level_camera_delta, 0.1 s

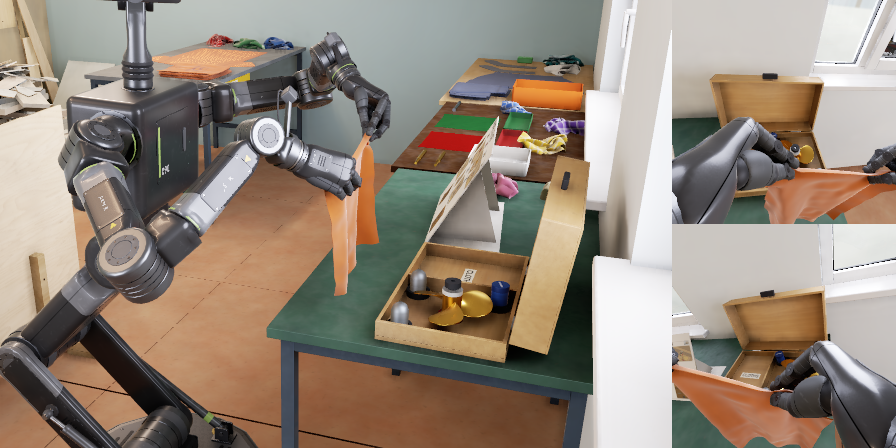R 28 446 1387, 28 64 72, 93 0 -37, 0, tips 17 38 126, 25 51 126, 6 49 125, -10 41 62, -21 40 57. L 76 389 1550, -9 76 -64, -99 0 14, 0, tips 14 -43 126, 26 -49 125, 4 -53 126, -10 -43 56, -22 -42 51. Base. Camera 1556, 1 36 93, 100 -2 0

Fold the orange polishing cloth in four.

R500501496499500500500t498508498i499496499m501498500r500500500l500500500 L502499503500500500500t503474490i495511496m501511494r499500500l501501501 B500500500
